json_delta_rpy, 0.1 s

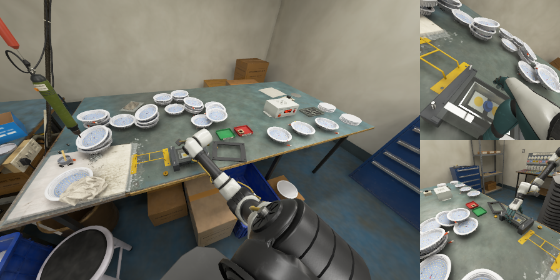R 551 -400 45, 7 12 -99, 91 -41 2, 96, tips 17 -25 116, 21 121 115, 4 117 118, -13 119 114, -28 110 98. Base. Head -45 38. Camera 89 -65 643, 51 -56 -66, -70 -71 5

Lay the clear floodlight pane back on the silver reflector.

{"arm": {"thumb": {"thumb_x": -0.1, "thumb_y": -2.5, "thumb_z": -2.6}, "index": {"index_x": 0.0, "index_y": 2.1, "index_z": -1.5}, "middle": {"middle_x": 0.0, "middle_y": 3.2, "middle_z": -2.4}, "ring": {"ring_x": 0.0, "ring_y": 2.2, "ring_z": -2.3}, "little": {"little_x": -0.9, "little_y": 5.6, "little_z": -5.2}}}
